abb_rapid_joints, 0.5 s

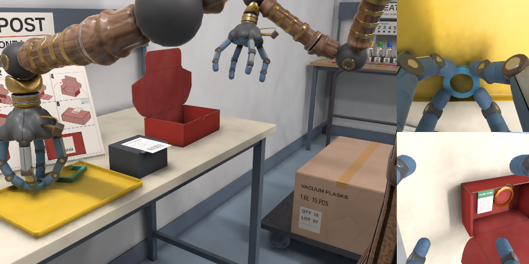R joints 65 27 -71 120 52 -116 -11, 548 -203 1060, 0 34 -94, 71 66 24, 159, tips 0 -89 179, 89 0 179, 0 89 179, -89 0 179. L joints 64 57 -88 66 59 -79 -43, 691 567 882, 0 1 -100, -68 73 0, 44, tips 0 25 179, 26 0 178, 1 -39 179, -36 0 179. Torso joints 532. Base. Camera -103 1083 1264, 52 -80 -29, -84 -54 0
T_ROB_R: MoveAbsJ [65.3,27.1,-70.8,120.2,52.2,-115.6,-11.4], vmax, fine, tool0;
T_ROB_R: g_MoveTo 158.8;
T_ROB_R: Set_thumb [0.0,-89.2,179.2];
T_ROB_R: Set_index [89.0,0.0,179.3];
T_ROB_R: Set_middle [0.1,89.2,179.4];
T_ROB_R: Set_ring [-88.9,0.2,179.4];
T_ROB_L: MoveAbsJ [63.8,57.3,-88.0,65.8,58.6,-78.6,-42.6], vmax, fine, tool0;
T_ROB_L: g_MoveTo 43.9;
T_ROB_L: Set_thumb [0.0,24.7,178.8];
T_ROB_L: Set_index [25.9,0.2,177.9];
T_ROB_L: Set_middle [0.8,-38.8,178.9];
T_ROB_L: Set_ring [-35.9,-0.1,178.6];
Set_torso [532.0];
Set_base [0.0,0.0,0.0];

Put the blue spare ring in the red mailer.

T_ROB_R: g_MoveTo 159.1;
T_ROB_R: Set_thumb [0.0,-89.3,179.2];
T_ROB_R: Set_index [89.4,0.0,179.2];
T_ROB_R: Set_middle [0.1,89.6,179.4];
T_ROB_R: Set_ring [-89.3,0.2,179.3];
T_ROB_L: MoveAbsJ [65.8,60.3,-86.8,72.3,60.4,-83.9,-40.1], vmax, fine, tool0;
T_ROB_L: g_MoveTo 29.3;
T_ROB_L: Set_thumb [0.0,20.7,177.1];
T_ROB_L: Set_index [22.5,-0.3,176.5];
T_ROB_L: Set_middle [0.3,-31.3,176.7];
T_ROB_L: Set_ring [-28.9,-0.8,176.5];
